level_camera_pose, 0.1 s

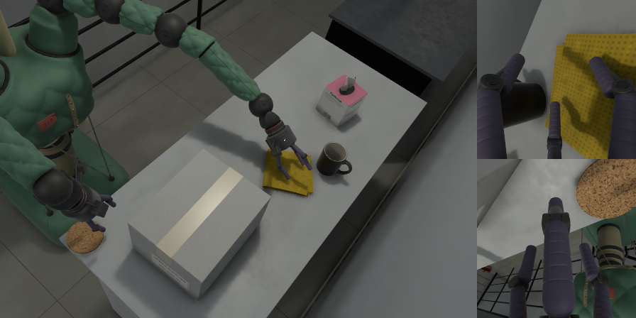R -227 1016 471, 23 95 21, -70 31 -65, 67. L 350 1071 696, 61 54 -57, -79 42 -44, 79. Camera 1124, 11 83 55, 99 -14 0
R443754368523595521430531435067 L587768424561554443421542456079

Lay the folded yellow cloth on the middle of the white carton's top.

hold
